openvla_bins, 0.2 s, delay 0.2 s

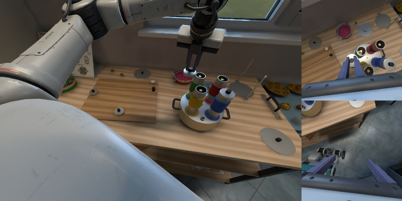R 400 258 108, 0 66 75, 81 44 -39, 128. L 174 -143 487, 15 36 92, 91 32 -28, 17. Base. Head 36 49. Camera 557, 0 -66 -75

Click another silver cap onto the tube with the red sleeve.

128 128 128 128 128 128 255 155 125 122 128 129 129 0 128 128 128 128 128
